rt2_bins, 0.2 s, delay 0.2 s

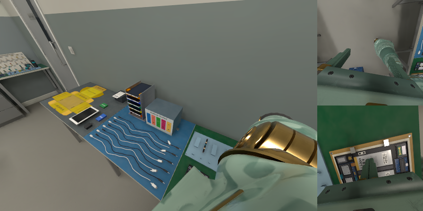R -105 -407 928, -25 -9 -96, -35 94 0, 0. L 299 399 1287, 0 0 -100, 0 -100 0, 110. Base. Camera 82 -51 1657, 62 -49 -62, -62 -79 0

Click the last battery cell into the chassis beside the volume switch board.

0 128 128 131 128 128 128 227 128 128 128 128 128 128 0 128 128 128
